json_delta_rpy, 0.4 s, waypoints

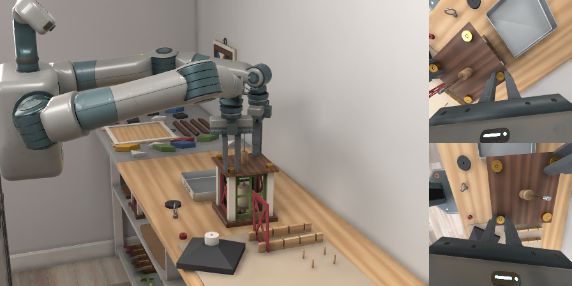R 641 -77 194, 0 0 -100, 98 -20 0, 22. L 768 51 194, 0 0 -100, 48 88 0, 23. Base. Camera 89 -1940 918, 25 92 -31, 97 -26 -1

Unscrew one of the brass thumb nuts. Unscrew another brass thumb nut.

{"right": {"position": {"x": 0.3, "y": -0.1, "z": 0.0}, "rotation": {"roll": 0.4, "pitch": 0.4, "yaw": 50.6}, "grip": 0.00}, "left": {"position": {"x": -0.3, "y": 0.0, "z": 0.0}, "rotation": {"roll": 0.1, "pitch": 0.0, "yaw": 50.0}, "grip": 0.00}, "base": {"forward": -0.2, "left": 0.0, "turn_left": 0.0}}
